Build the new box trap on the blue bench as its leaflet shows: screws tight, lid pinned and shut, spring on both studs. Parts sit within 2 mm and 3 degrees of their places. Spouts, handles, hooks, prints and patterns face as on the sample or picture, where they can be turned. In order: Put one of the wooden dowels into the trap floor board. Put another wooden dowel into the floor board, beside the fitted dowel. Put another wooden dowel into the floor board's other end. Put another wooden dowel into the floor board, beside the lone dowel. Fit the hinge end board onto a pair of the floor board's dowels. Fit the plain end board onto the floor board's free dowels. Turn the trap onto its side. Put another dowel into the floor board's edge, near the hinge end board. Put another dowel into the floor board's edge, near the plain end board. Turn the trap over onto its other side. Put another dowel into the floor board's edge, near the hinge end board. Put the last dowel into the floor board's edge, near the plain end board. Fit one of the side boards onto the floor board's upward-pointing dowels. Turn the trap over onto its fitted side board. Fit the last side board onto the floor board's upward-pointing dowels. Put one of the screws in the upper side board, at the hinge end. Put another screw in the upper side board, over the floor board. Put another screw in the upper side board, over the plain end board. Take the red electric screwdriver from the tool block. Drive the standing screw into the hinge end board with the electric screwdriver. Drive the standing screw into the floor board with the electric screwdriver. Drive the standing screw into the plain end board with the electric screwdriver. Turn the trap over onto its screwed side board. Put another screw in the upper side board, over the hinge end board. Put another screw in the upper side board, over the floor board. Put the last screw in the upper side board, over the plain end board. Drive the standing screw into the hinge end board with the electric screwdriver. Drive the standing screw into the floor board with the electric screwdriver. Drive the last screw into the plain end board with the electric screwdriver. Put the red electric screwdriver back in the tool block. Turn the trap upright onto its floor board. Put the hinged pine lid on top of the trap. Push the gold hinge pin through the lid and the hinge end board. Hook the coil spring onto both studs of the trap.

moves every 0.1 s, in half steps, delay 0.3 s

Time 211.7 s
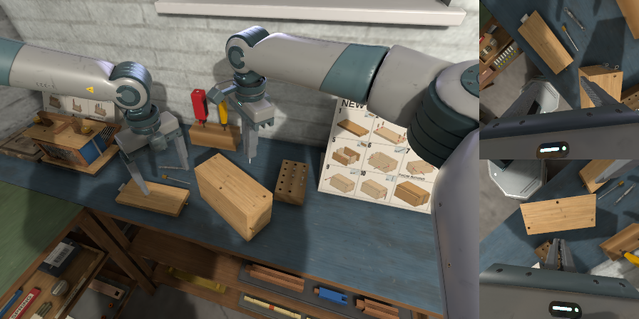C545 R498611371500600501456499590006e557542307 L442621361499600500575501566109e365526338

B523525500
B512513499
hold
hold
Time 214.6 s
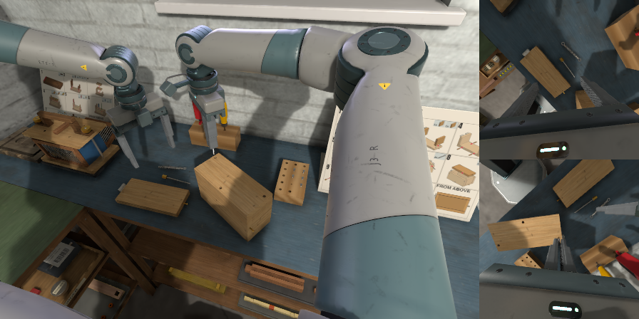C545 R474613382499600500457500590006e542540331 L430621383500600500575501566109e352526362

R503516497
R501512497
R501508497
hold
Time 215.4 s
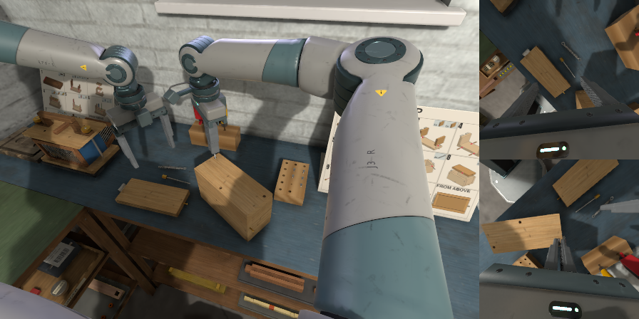C545 R474618382499600500457500590006e543543331 L429621383500600500575501566109e352526362

hold
R501502497
R501508497
R501516497
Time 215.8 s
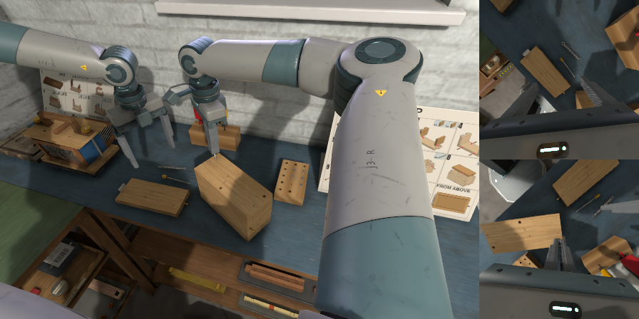C545 R474619382500600500457500590006e543543331 L429621383500600500575501566109e352526362

R501520497
R501518497
hold
hold
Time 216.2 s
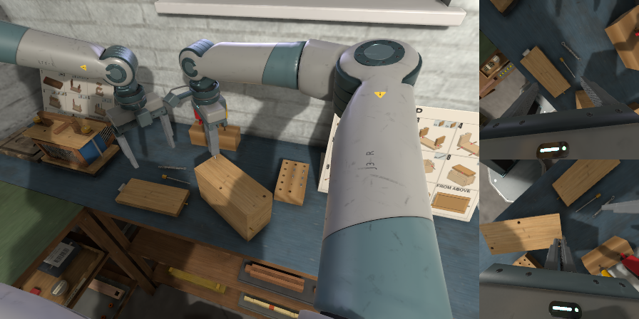C545 R474620382500600500457500590006e543544332 L429621383500600500575501566109e352526362

hold
R501500497500500500513
hold
hold
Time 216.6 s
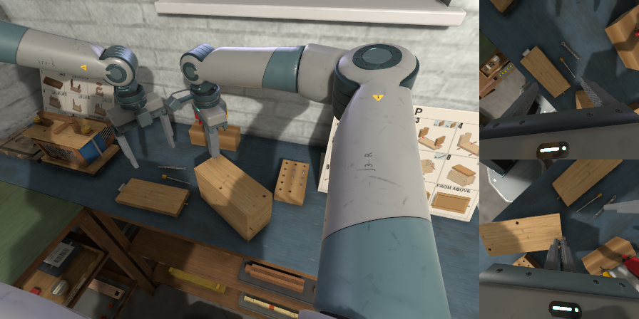C545 R474622382500600500457500590006e543546332 L430621383500600500575501566109e352526362

hold
hold
hold
R501482497
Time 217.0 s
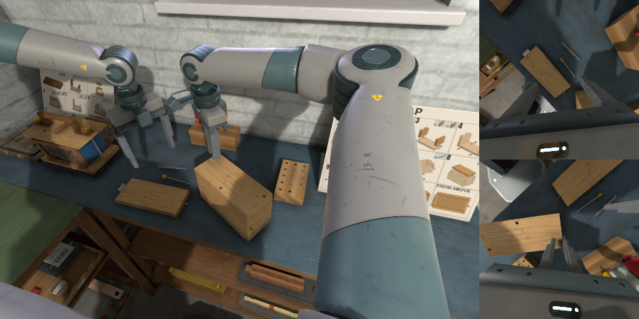C545 R474623382500600500457500590019e543546332 L429621383500600500575501566109e352526362

R503470497
R508462497
R518468496e508482493
R541488497e524492490
R570512495
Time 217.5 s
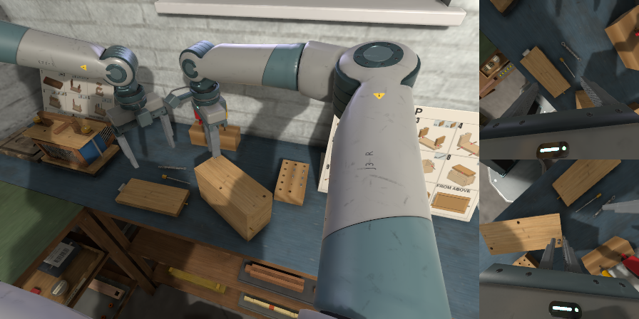C545 R474620382500600500457500590019e543545332 L429621383500600500575501566109e352526362

R604538495
R628554493500498500500
R645564491e597540457
R651564491
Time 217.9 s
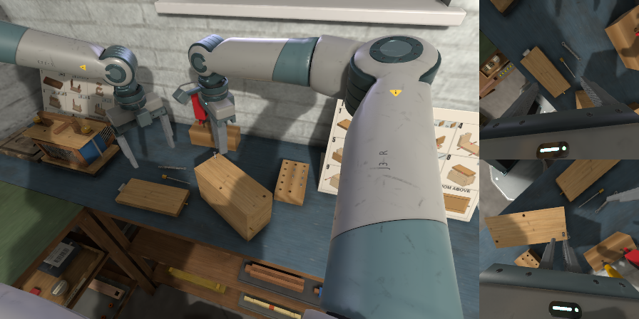C545 R482619382500600500457500590019e547543330 L429621383500600500575500566109e352526362

R651566491
R651566491
R643562492e574542450
R630556492e561532454
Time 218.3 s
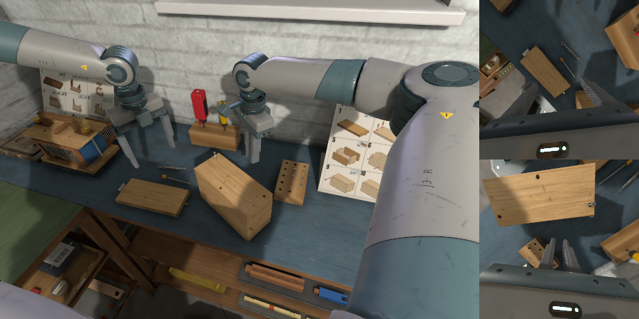C545 R506629381500600500456500590019e564549323 L430621383500600500575501566109e352526362

R599542494e542524467
R568528494
R537512496
R516504497
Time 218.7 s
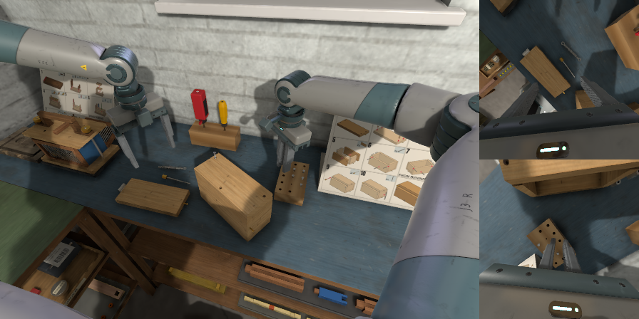C545 R529640380499600500456500590019e577556313 L430621383500600500575501566109e352526362

R504500499
hold
hold
hold
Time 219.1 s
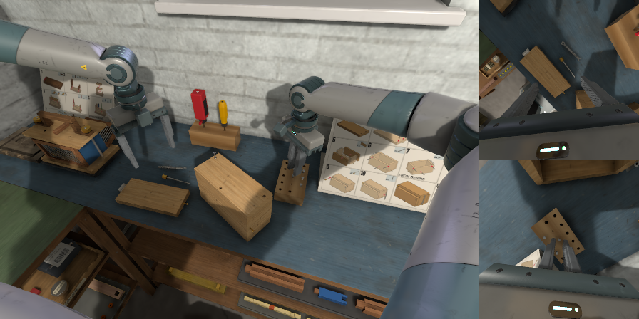C545 R535643380500600500456500590019e582558310 L430621383500600500575501566109e352526362

hold
hold
hold
R497498499
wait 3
R501506496
R501516496
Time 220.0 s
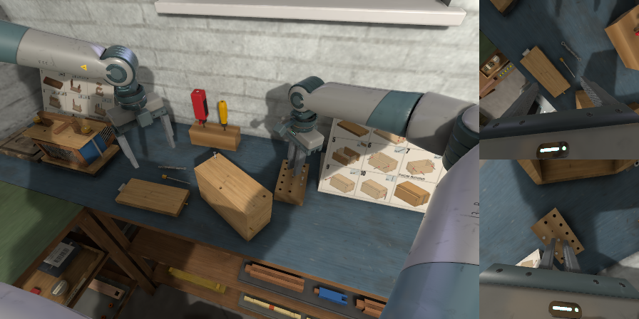C545 R535643380500600500456500590019e581558310 L430621383500600500575501566109e352526362

R500526494
R501530496500502500500
R501528496
R501522497
R499514498
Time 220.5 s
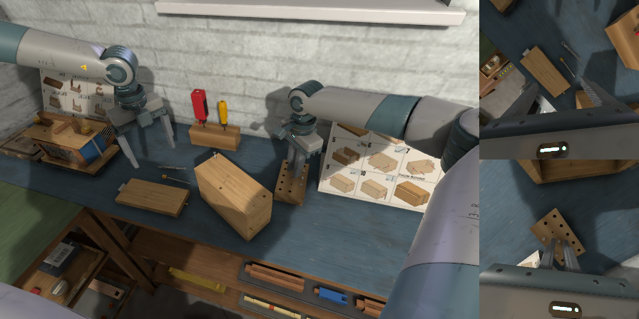C545 R535646380500600500456500590019e581559310 L430621383500600500575501566109e352526362

R499506498
hold
hold
R501498497500500500481
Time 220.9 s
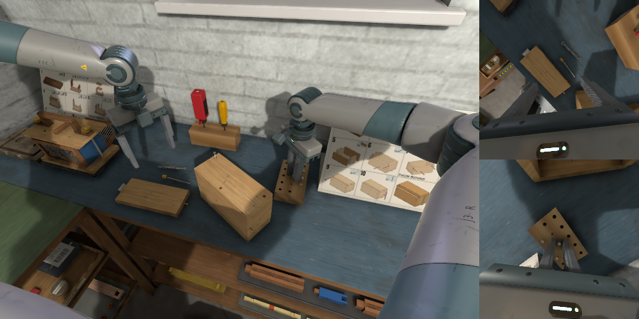C545 R535649380500600500457500590019e581562310 L430621383500600500575501566109e352526362

hold
hold
R499498498
hold
hold
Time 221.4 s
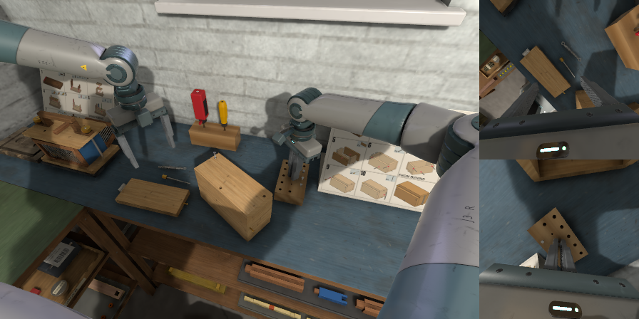C545 R535650380500600500457500590007e581562310 L430621383500600500575501566109e352526362

R499486498
R499470498
R499442498
R499424496e497460499
R494414494e497450497
R484416489
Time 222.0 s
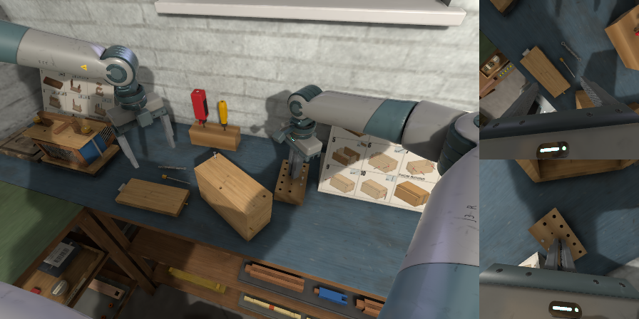C545 R535647380500600500457500590006e581561310 L430621383500600500575501566109e352526362

R461418477
R436416467
R416410457
R401402451
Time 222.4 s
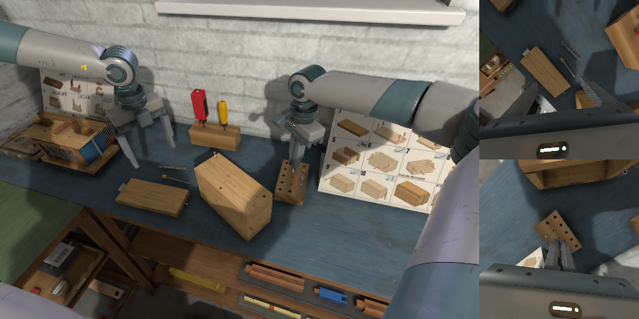C545 R534634379500600500457500590006e581553309 L430621383500600500575501566109e352526362

R395398447e460434518
R393400445e455432517
R388412443e448436522
R383434440e445448525
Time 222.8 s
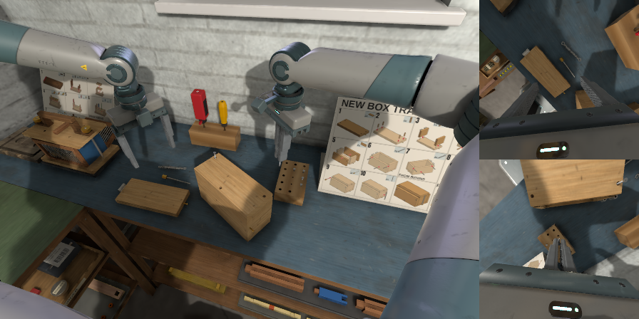C545 R522621373500600500457500590006e579545310 L430621383500600500575501566109e352526362

R378466438
R378496438
R390526442
R407546451
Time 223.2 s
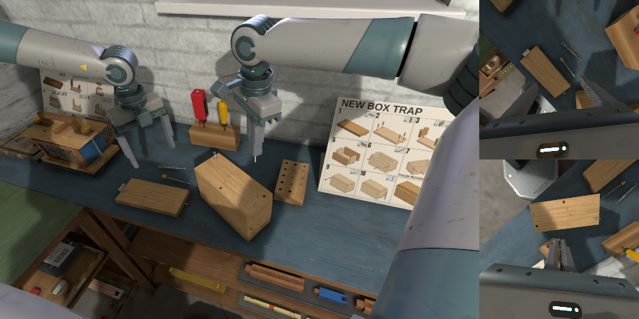C545 R501605363500600500457500590006e571534313 L430621383500600500575501566109e352526362

R435548463
R458540476
R478522486
hold
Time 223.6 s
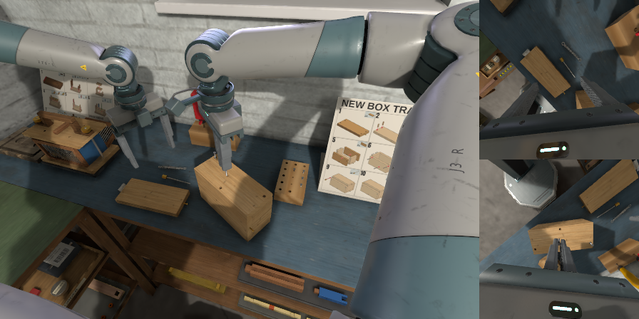C545 R482609354501600500457500590006e560532319 L429621383500600500575501566109e352526362

hold
hold
hold
hold
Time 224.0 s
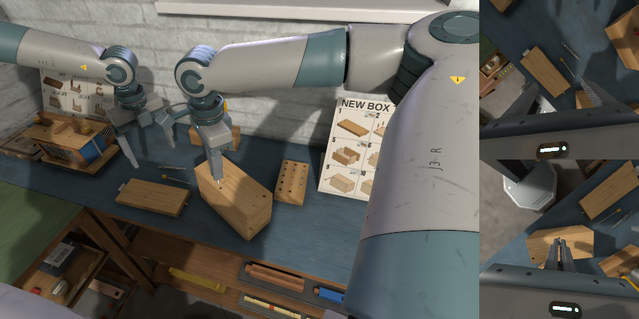C545 R478613352500600500457500590006e557534322 L430621383500600500575501566109e352526362

hold
R503498497
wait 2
R506508500
R509516501
R509522501e504510501
R506520498e503508501
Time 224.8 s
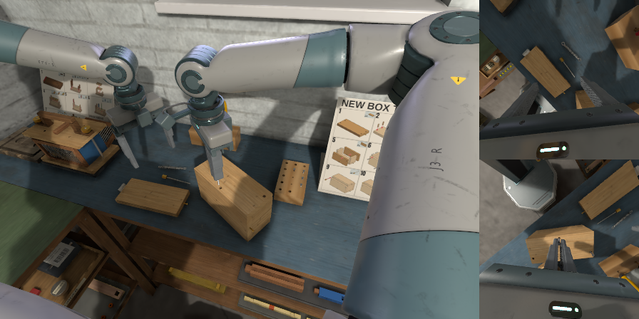C545 R479613352500600500457500590006e557534322 L429621383500600500575501566109e352526362

R503516497
R501514497
hold
R501504497
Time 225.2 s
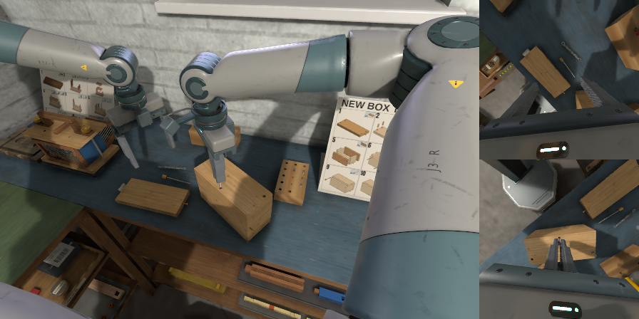C545 R480616353500600500457500590006e558536322 L430621383500600500575501566109e352526362

hold
hold
hold
R501506497
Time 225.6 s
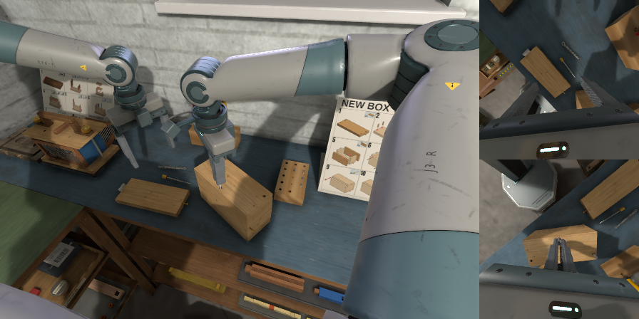C545 R479618353500600500457500590006e558537323 L429621383500600500575500566109e352526362

R501514497
R501520497
R501520497
R501514497
hold
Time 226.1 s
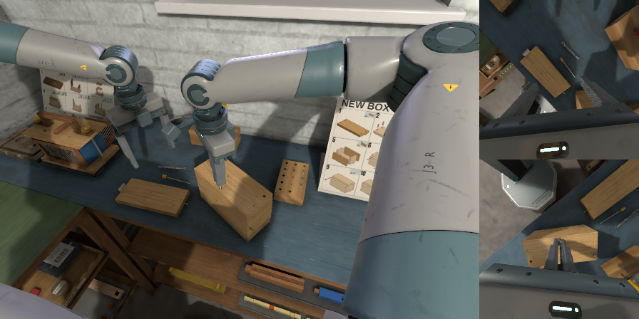C545 R480620353500600500457500590006e558537323 L429621383500600500575501566109e352526362

hold
R501500497500500500513
hold
hold
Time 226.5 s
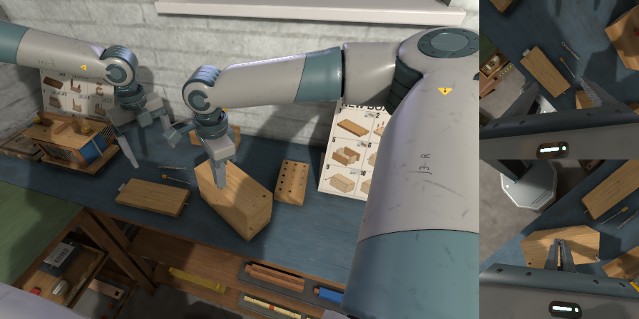C545 R480622353500600500457500590006e558539324 L430621383500600500575501566109e352526362

hold
hold
hold
R501484497
R501468497
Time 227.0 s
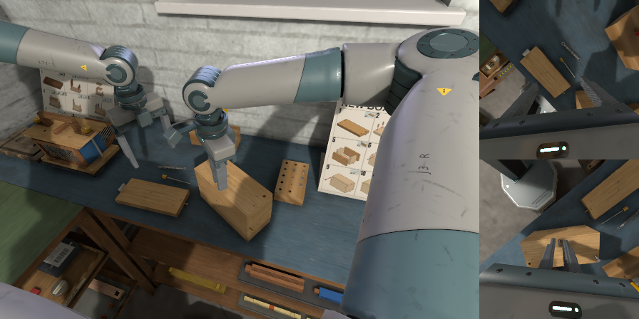C545 R480622353500600500457500590019e558539324 L430621383500600500575501566109e352526362

R511458501
R525460504
R557474512
R590486522e563504462
R625498532e580514450
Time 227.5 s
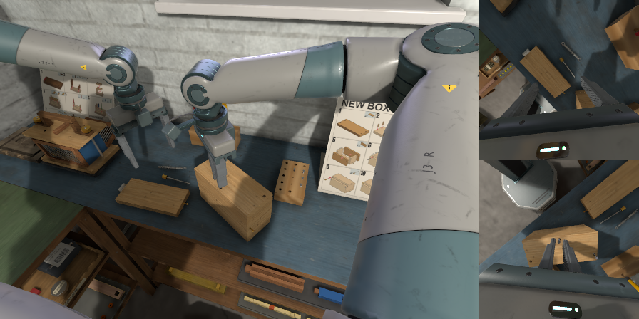C545 R480618353500600500457500590019e558537323 L429621383500600500575501566109e352526362

R646510539e588524443
R651536542e585544446
R649562541e576556451
R641586537e564566459
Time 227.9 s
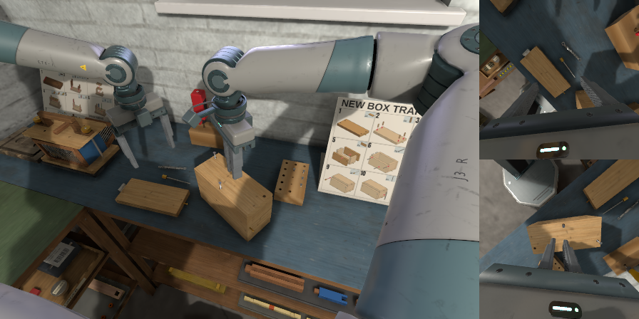C545 R492615357500600500457500590019e567537317 L429621383500600500575500566109e352526362

R634596535e555564462
R623596532502498499500
R611590530
R586568524
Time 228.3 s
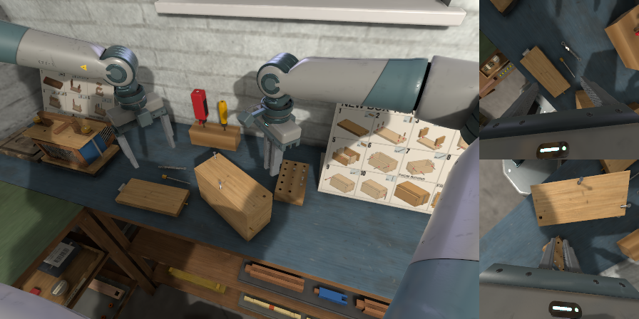C545 R517624364499600499457500590019e581545308 L430621383500600500575500566109e352526362

R560546516
R532524506
hold
hold
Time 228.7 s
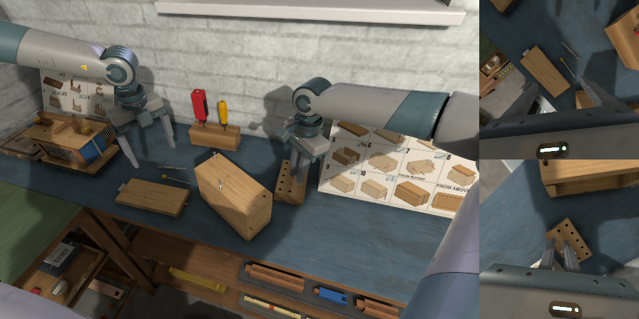C545 R536639369499600499456500590019e587555303 L430621383500600500575501566109e352526362

hold
hold
R500498500
R500502500
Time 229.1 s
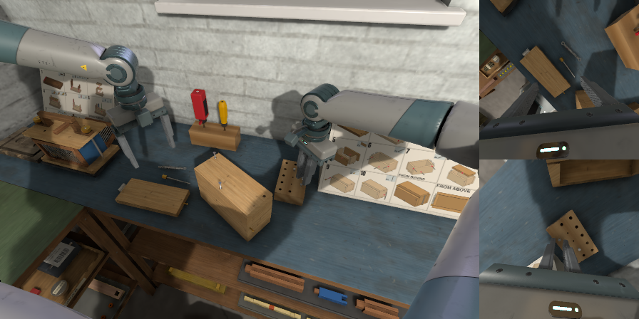C545 R540643370500600500456500590019e589557302 L430621383500600500575501566109e352526362

R497510499
R497520497501502497500
R497528497
R497528497
R499526498500500500500
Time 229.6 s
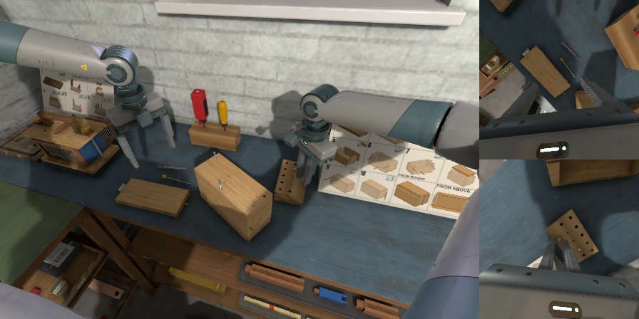C545 R540643371500600500456500590019e589557302 L430621383500600500575501566109e352526362

R499518498
R499510498
hold
hold
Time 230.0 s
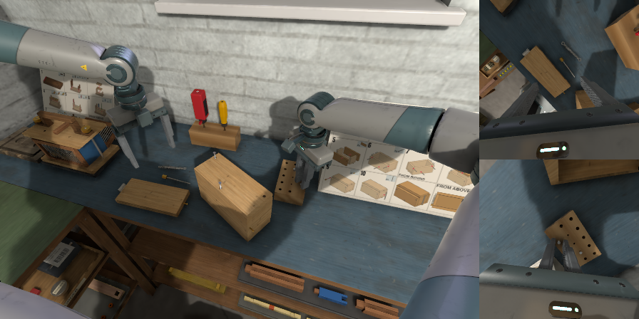C545 R540648371501600500457500590019e588560303 L430621383500600500575501566109e352526362

R499498498500500500481
hold
hold
hold
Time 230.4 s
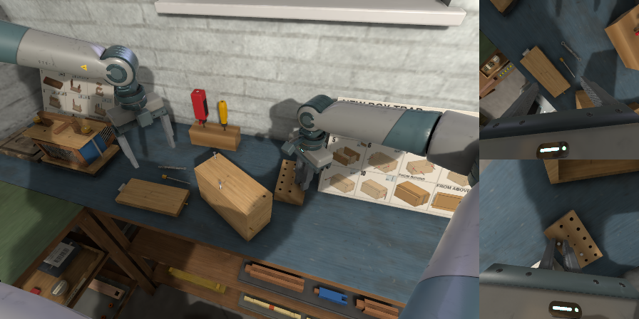C545 R540650371501600500457500590019e588561303 L430621383500600500575501566109e352526362

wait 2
R499486498 L505494509502506499460
R499470498 L511488521504512499460
R499444498e501468496 L527478548506524500468
R499424496e499456496 L539468573510536499500
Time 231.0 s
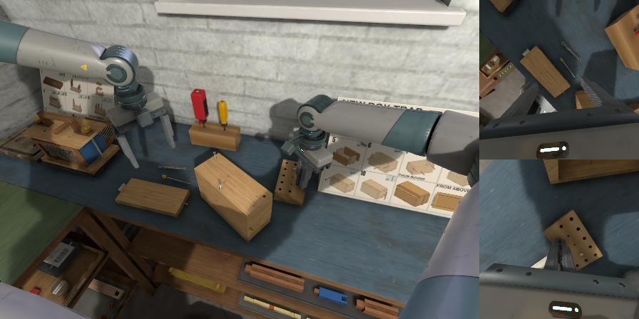C545 R540650371501600500457500590006e588561303 L430621383500600500575501566109e352526362

R495416491 L552458598513550500500
R487416486 L560452615515558499500
R464418470 L564448626517562501500e574502526
R445416455 L565444630520564502500e580500524
